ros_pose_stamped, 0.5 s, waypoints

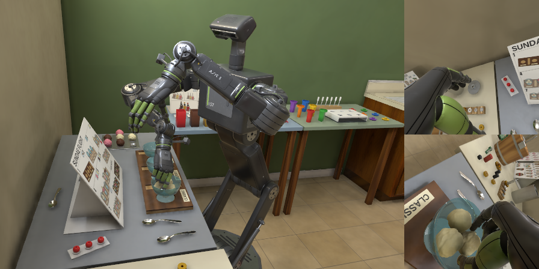R 406 31 79, 27 -9 -96, 31 95 0, 30, tips 14 15 124, 15 76 126, 6 44 63, -10 42 56, -22 42 51. L 542 168 405, 0 0 -100, -100 0 0, 96, tips 15 12 123, 21 -106 124, 4 -106 125, -13 -107 122, -28 -104 102. Base. Camera 989 891 722, -62 -69 -38, -76 64 8
right_pose: {position: {x: 0.4063, y: 0.0305, z: 0.0790}, orientation: {x: 0.156, y: 0.977, z: -0.024, w: 0.140}}
right_gripper: {position: 0.0300}
right_thumb: {thumb_x: 0.0145, thumb_y: 0.0154, thumb_z: 0.1242}
right_index: {index_x: 0.0146, index_y: 0.0763, index_z: 0.1256}
right_middle: {middle_x: 0.0064, middle_y: 0.0445, middle_z: 0.0635}
right_ring: {ring_x: -0.0104, ring_y: 0.0420, ring_z: 0.0564}
right_little: {little_x: -0.0221, little_y: 0.0424, little_z: 0.0513}
left_pose: {position: {x: 0.5420, y: 0.1683, z: 0.4047}, orientation: {x: 0.707, y: -0.707, z: -0.001, w: 0.001}}
left_gripper: {position: 0.0960}
left_thumb: {thumb_x: 0.0151, thumb_y: 0.0120, thumb_z: 0.1231}
left_index: {index_x: 0.0211, index_y: -0.1056, index_z: 0.1242}
left_middle: {middle_x: 0.0040, middle_y: -0.1062, middle_z: 0.1253}
left_ring: {ring_x: -0.0125, ring_y: -0.1069, ring_z: 0.1215}
left_little: {little_x: -0.0281, little_y: -0.1044, little_z: 0.1022}
base: {forward: 0.0000, left: 0.0000, turn_left: 0.000}

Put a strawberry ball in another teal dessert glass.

right_pose: {position: {x: 0.4070, y: 0.0260, z: 0.1016}, orientation: {x: 0.156, y: 0.977, z: -0.024, w: 0.140}}
right_gripper: {position: 0.0295}
right_thumb: {thumb_x: 0.0147, thumb_y: 0.0155, thumb_z: 0.1242}
right_index: {index_x: 0.0145, index_y: 0.0780, index_z: 0.1256}
right_middle: {middle_x: 0.0064, middle_y: 0.0437, middle_z: 0.0736}
right_ring: {ring_x: -0.0103, ring_y: 0.0399, ring_z: 0.0659}
right_little: {little_x: -0.0211, little_y: 0.0391, little_z: 0.0575}
left_pose: {position: {x: 0.5421, y: 0.1682, z: 0.4048}, orientation: {x: 0.707, y: -0.707, z: -0.001, w: 0.001}}
base: {forward: 0.0000, left: 0.0002, turn_left: 0.000}
